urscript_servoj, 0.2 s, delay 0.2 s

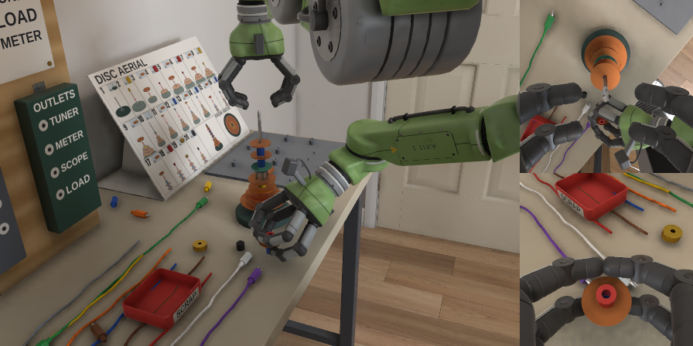R joints -7 -22 53 40 81 -70 15, 472 41 40, 25 79 -56, 96 -30 0, 0, tips 18 -9 130, 18 5 130, -18 13 130, -18 -13 130. L joints -28 34 50 15 42 -122 125, 590 -69 232, 0 0 -100, -56 -83 0, 41, tips 18 30 134, 18 -27 130, -18 -28 130, -18 28 130. Torso joints 811. Base. Camera -74 488 520, 69 -57 -44, -65 -76 -4
servoj([-0.1193, -0.3874, 0.9311, 0.6911, 1.4115, -1.2261, 0.2658]) # right
rq_move(255) # right
set_thumb([0.018, -0.009, 0.130]) # right
set_index([0.018, 0.005, 0.130]) # right
set_middle([-0.018, 0.013, 0.130]) # right
set_ring([-0.018, -0.013, 0.130]) # right
servoj([-0.4822, 0.5908, 0.8727, 0.2579, 0.7351, -2.1273, 2.1881]) # left
rq_move(172) # left
set_thumb([0.018, 0.030, 0.134]) # left
set_index([0.018, -0.027, 0.130]) # left
set_middle([-0.018, -0.028, 0.130]) # left
set_ring([-0.018, 0.028, 0.130]) # left
set_torso([0.811])
set_base([0.000, 0.000, 0.0000])

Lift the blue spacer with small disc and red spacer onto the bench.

servoj([-0.1212, -0.3360, 0.8632, 0.6561, 1.4244, -1.1901, 0.2040]) # right
rq_move(254) # right
set_thumb([0.018, -0.007, 0.130]) # right
set_index([0.018, 0.002, 0.129]) # right
set_middle([-0.018, 0.011, 0.129]) # right
set_ring([-0.018, -0.011, 0.129]) # right
servoj([-0.4820, 0.5928, 0.8710, 0.2571, 0.7355, -2.1276, 2.1882]) # left
rq_move(174) # left
set_thumb([0.018, 0.029, 0.130]) # left
set_index([0.018, -0.027, 0.131]) # left
set_middle([-0.018, -0.028, 0.131]) # left
set_base([0.000, 0.000, 0.0002])
